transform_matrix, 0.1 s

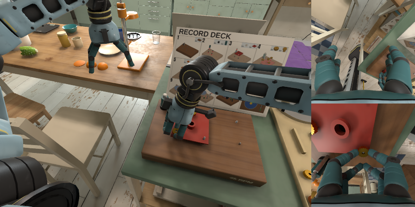R 401 121 83, -6 20 -98, -95 -30 0, 18, tips 19 -16 130, 19 18 131, -19 6 128, -19 -6 128. L 469 379 214, -1 0 -100, 71 -70 -1, 112, tips 19 66 131, 19 -66 131, -19 -66 131, -19 66 131. Base. Camera 127 38 492, 62 31 -72, 45 -89 0
right matrix: 0.292 -0.954 -0.062 0.401 -0.934 -0.299 0.195 0.121 -0.205 0.001 -0.979 0.083; gripper: 0.018; thumb: 0.019 -0.016 0.130; index: 0.019 0.018 0.131; middle: -0.019 0.006 0.128; ring: -0.019 -0.006 0.128
left matrix: 0.704 0.711 -0.006 0.469 0.711 -0.704 0.005 0.379 -0.001 -0.008 -1.000 0.214; gripper: 0.112; thumb: 0.019 0.066 0.131; index: 0.019 -0.066 0.131; middle: -0.019 -0.066 0.131; ring: -0.019 0.066 0.131
base: 0.000 0.000 0.000

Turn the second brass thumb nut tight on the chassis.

right matrix: -0.256 -0.965 0.052 0.410 -0.945 0.261 0.197 0.122 -0.204 0.002 -0.979 0.084; gripper: 0.003; thumb: 0.019 -0.005 0.126; index: 0.019 0.000 0.124; middle: -0.019 -0.002 0.124; ring: -0.019 0.001 0.124
left matrix: 0.704 0.711 -0.006 0.468 0.711 -0.704 0.006 0.380 0.000 -0.008 -1.000 0.214
